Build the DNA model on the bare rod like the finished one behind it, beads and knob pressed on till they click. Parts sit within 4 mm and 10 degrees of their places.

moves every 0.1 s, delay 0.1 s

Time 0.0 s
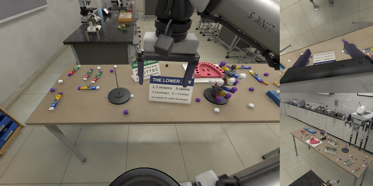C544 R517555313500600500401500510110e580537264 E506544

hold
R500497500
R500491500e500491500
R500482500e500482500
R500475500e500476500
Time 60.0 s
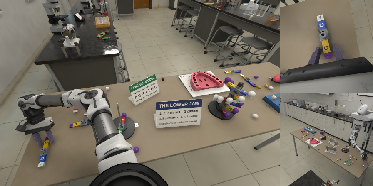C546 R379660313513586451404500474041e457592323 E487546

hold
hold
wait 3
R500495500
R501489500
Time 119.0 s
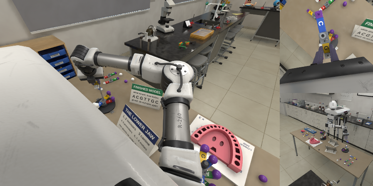C543 R442606384493590543598500517021e528557325 E544543

R500504500
R500499500
R499494500499500500500
R497489499502500501500
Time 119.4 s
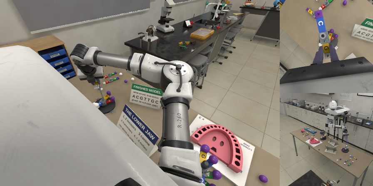C543 R442606383493591542598499517021e528556324 E544543

R491487494505501501500
R485490489506501502500
R484494489505500501500
R489497492503500501500
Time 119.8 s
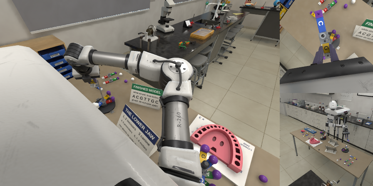C543 R437602380492588547599500517021e527554324 E544543

R494499496
hold
R500500500
hold
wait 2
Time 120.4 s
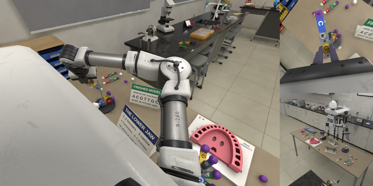C543 R435601379491587549599501517021e525553324 E544543

hold
R503500502499500499500
R507501505497499499500
R513503509493499498500
R516505511491499498500
R513507508490500498500
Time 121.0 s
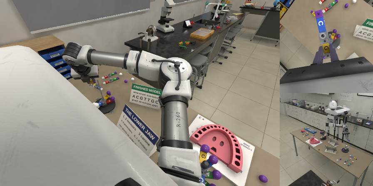C543 R438602381492589544598500517021e526554324 E544543

R507508504491500498500
R502509501
R501510500498500499500
R501510500
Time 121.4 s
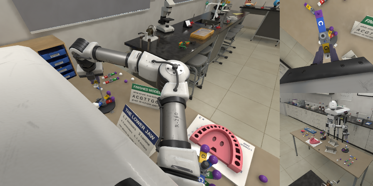C543 R442605383494594533598500518021e525557325 E544543

R501510500
R500507500
hold
hold
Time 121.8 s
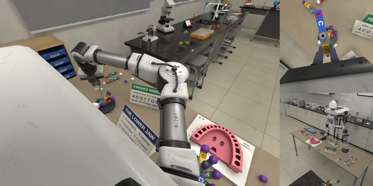C543 R442608383495594533598499518021e525558325 E544543

hold
R500505500
R499511500
R500522500
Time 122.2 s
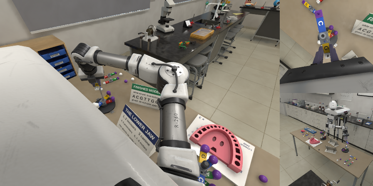C543 R442610383495594533598499518021e525558325 E544543

R500533500
R500545500
R500551500
R500548500
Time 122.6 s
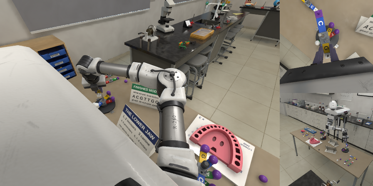C543 R442625383495594533598499518021e526564326 E544543

R500540500
R499529500
R500520500
R500513500
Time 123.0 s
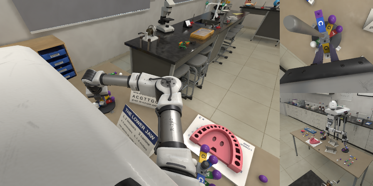C543 R442640383495594533598499518021e525573327 E544543

R500510500
R500506500
hold
hold
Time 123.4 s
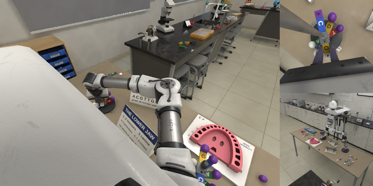C543 R442643383495594534598499518021e525575328 E544543

R500502500
R500501500499500500510
R500500500499500500506
hold
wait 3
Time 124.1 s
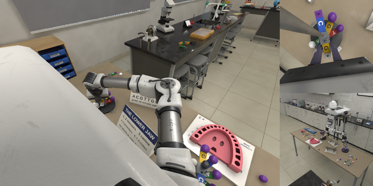C543 R442643383495594533598499518031e525575327 E544543

hold
hold
R500496498
R501490496500500500521
R503483494
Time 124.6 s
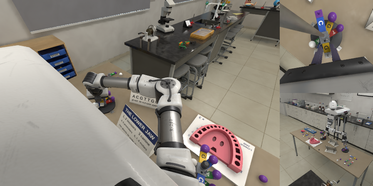C543 R442642382495594533598499518027e525574327 E544543

R507479493
R518480492500501500500
R531482493499503500500
R545485493499504500500
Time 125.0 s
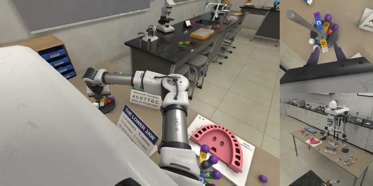C543 R447634379495594533599499517048e530570326 E544543

R553487493499504500500
R557491493499503500500e548495481
R558493494499503500500e548498478
R558494493499503500500
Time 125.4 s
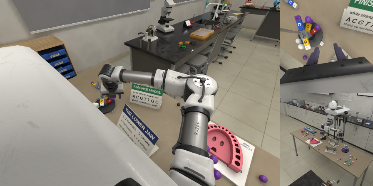C543 R469629376496595532599500512048e548566320 E544543

R558495492499503499500
R558496491499503499500
R558497490499503500500
R558497489499503500500
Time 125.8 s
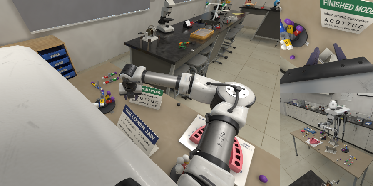C543 R493627372498595531600499507048e567565309 E544543

R557498488499503500500
R556498487499503500500
R556499485499503500500
R557499483499503500500
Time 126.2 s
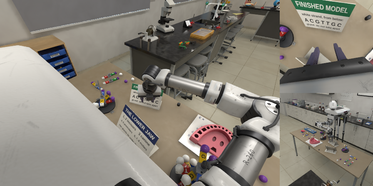C543 R516626367499595530600500503048e582565293 E544543

R556500481499503500500
R554500478499503500500
R553500476499503500500
R552500473499503499500
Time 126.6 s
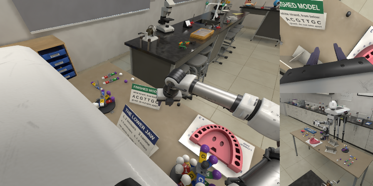C543 R539626358500596529600500499048e594565274 E544543

R550501470498503499500
R548501466498503500500
R546502464499503500500
R545502462499503500500
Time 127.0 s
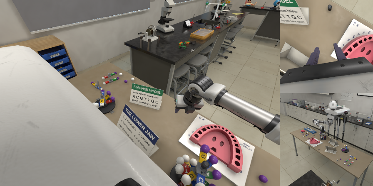C543 R559627344501596527600500495048e600565253 E544543

R542503460499503500500
R541503458499503500500
R539504457499503500500
R538504456499503500500e491507446
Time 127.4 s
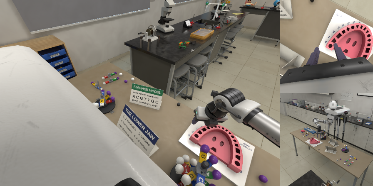C543 R576628327503596526600500490048e601567229 E544543

R536505455499503500500e488508447
R536505454500504500500
R535505453500504500500
R534506452500504500500
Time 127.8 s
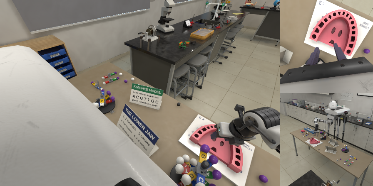C543 R591630308504596526599500485048e597569207 E544543

R534506453500505500500
R534506453500505499500
R534506453500505499500
R534507453501505500500
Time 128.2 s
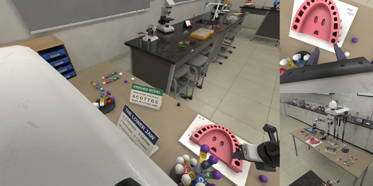C543 R605632288506596526598500479048e587572187 E544543

R534507453501506500500
R534507452501506500500
R534507452500506499500
R534508453501506499500
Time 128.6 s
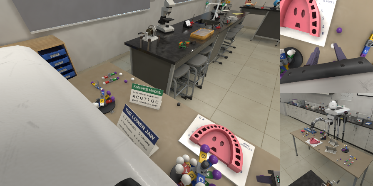C543 R619635268508596527596500471048e576575174 E544543

R534508453501506499500
R534509453501507500500
R533509453501507500500
R534509453501507499500
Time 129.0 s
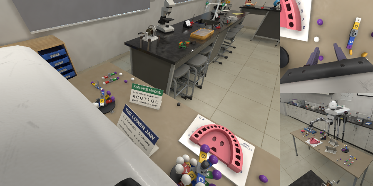C543 R632638248511596528593501463048e567578166 E544543

R534509453501507499500e491512494
R534510453502507499500
R534511454502507499500
R534511454501507499500
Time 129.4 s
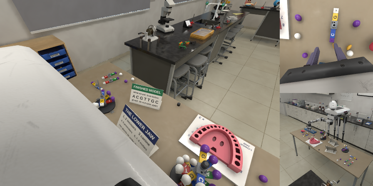C543 R646642228514595529589501454048e563583163 E544543

R532512457501507499500
R528513463501506499500
R523512470501505499500
R516510481500504499500
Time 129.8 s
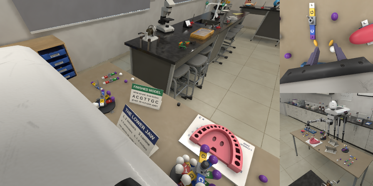C543 R658647211518594529584501446048e564587164 E544543

R509508490500503499500
R504505497
hold
hold
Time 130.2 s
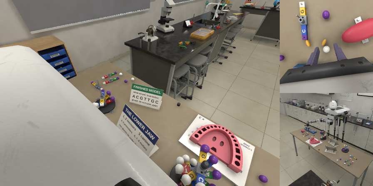C543 R661650207519594529582500443048e565589165 E544543

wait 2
R499502499
R497506498
R495513498
R495518498
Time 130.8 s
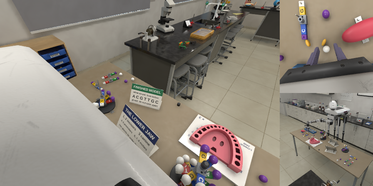C543 R661651207520594529582500443048e564589165 E544543

R496521499
R498520499
R499515499
R500510500
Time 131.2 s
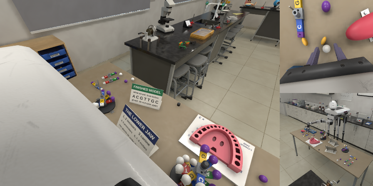C543 R659659206519594529582500443048e563593165 E544543

R500505500
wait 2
R500500500500500500460
R500500500500500500460
R500500500500500500460
hold
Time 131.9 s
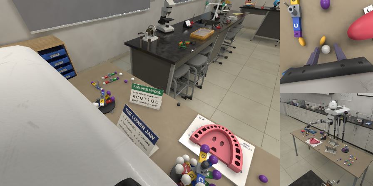C543 R659662206520594529582500443048e563594165 E544543

hold
R500500500500500500460
hold
hold
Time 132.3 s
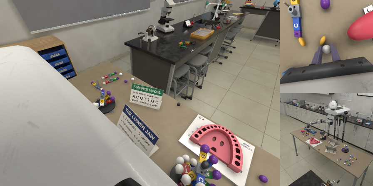C543 R659662206520594529582500443026e563594165 E544543

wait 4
R500495500500500500508
R499490501
R497482504
R494477509
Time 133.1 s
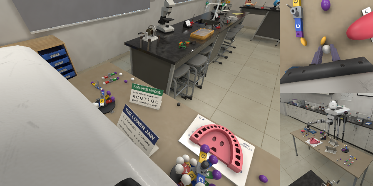C543 R659659207520594529582500443026e563593165 E544543

R488472518
R481471528500500500508
R475471536
R472472540500500501500
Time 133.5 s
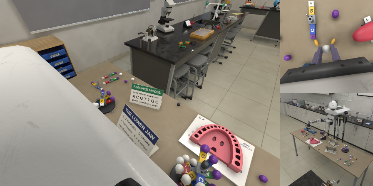C543 R653648216520594528582500443028e561587162 E544543

R471474541
R470475542e501487500
R468476542e502487501
R467478542e503486502
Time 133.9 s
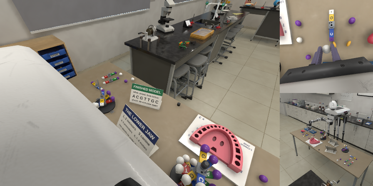C543 R641636233519594528582500443028e560580161 E544543

R467478542500500500500e506486504
R467480542
R466481541
R465482541
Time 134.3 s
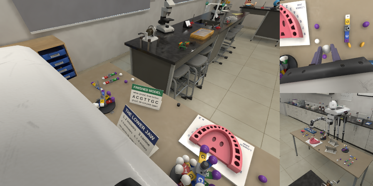C543 R628629250520594528582500443028e562575162 E544543

R464482541
R463483541500499501500
R463484540
R462485540
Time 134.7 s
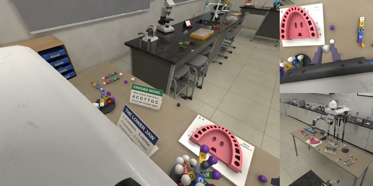C543 R613622268519594528582500443028e568569167 E544543

R461485539500500500500
R460486539
R460487538
R459489538
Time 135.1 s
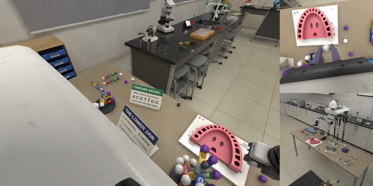C543 R597616284519594528582500443028e577561177 E544543

R458489537
R457490536499500501500
R456491535
R455492535e518482553
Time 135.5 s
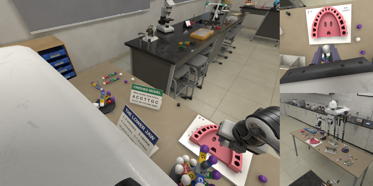C543 R580611300519594527582500443028e587552194 E544543

R454492534e520496558
R454493533e519501562
R454495533e518506568
R453496532e510500570
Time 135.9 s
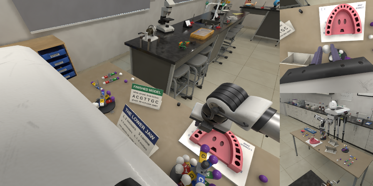C543 R561607314519594527582500443028e595547218 E544543

R452497531e503502573
R452497530e497503573
R451498530e491499570
R451499530499500501500e485502571
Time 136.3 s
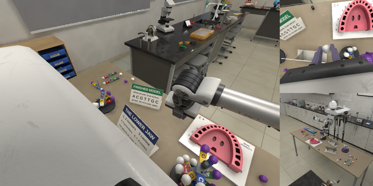C543 R541606327519594527582500443028e597548247 E544543

R450500529e481507570
R450502528e475505565
R450502527e468497559
R449502526e464494554
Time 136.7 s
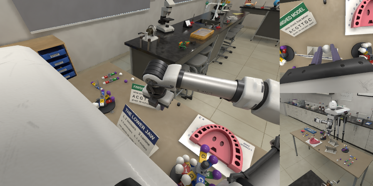C543 R521606340518595526582500443028e589549276 E544543

R449503526e462496550
R449506526
R449507525
R448507524500499500500
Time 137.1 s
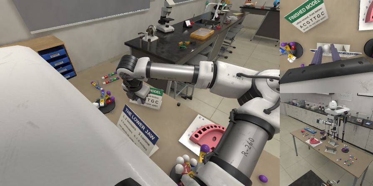C543 R500608351518595527582500443028e573547297 E544543

R448508523
R448511522
R449513522
R449515521
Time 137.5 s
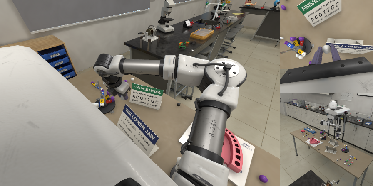C543 R479612361519595526582500443028e554549313 E544543

R449517520
R450520519501500500500
R452523517
R455525515501500500500
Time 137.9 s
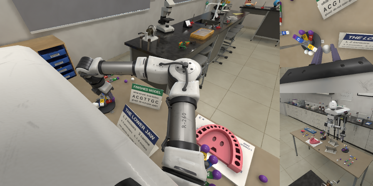C543 R458619369519594527582500443028e533554322 E544543

R462525512
R471523509501500500500
R483518505
R492513502
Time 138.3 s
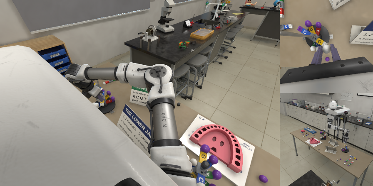C543 R444629374519594528582500443028e516561327 E544543

R498506501
hold
R500500500
hold
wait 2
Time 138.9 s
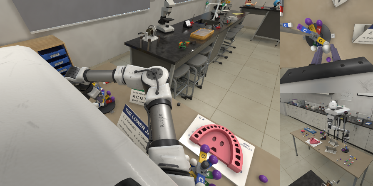C543 R442631374519594528582500443028e514563327 E544543

hold
R501502504500500500490
R502505508
R503511508
R502515506
R501516503
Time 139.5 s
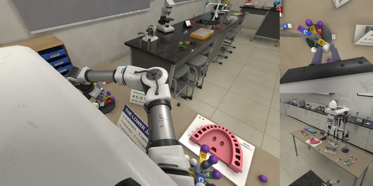C543 R443633377519594528582500443027e513564327 E544543

R500513500
R500510499503500500500
R500509499505500501500
R500510499505500501500
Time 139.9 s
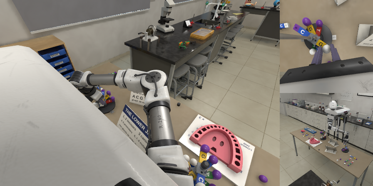C543 R443639377519594530582501443027e513567328 E544543

R500513499503500501500
R501517500
R501521500499500500500
R502521500
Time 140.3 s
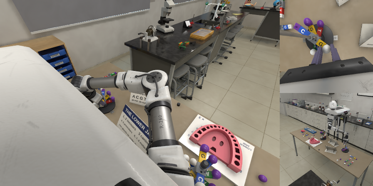C543 R443640378518592536582506443027e514567328 E544543

hold
hold
hold
R502520500
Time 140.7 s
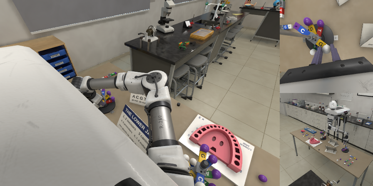C542 R443641378518591537582507444027e514568328 E544543

R502521500
hold
hold
hold
R502516500
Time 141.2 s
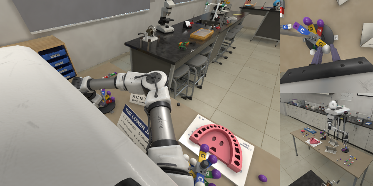C542 R443642378518591537582507444027e514568329 E544543

R503512500
R503506500
R502500500497500499500
R502497500495500499500
R501494500495500499500
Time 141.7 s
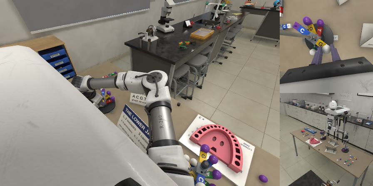C543 R443641377518592535583505444027e514567328 E544543

R501493500495500499500
R500494501497501499500
hold
hold
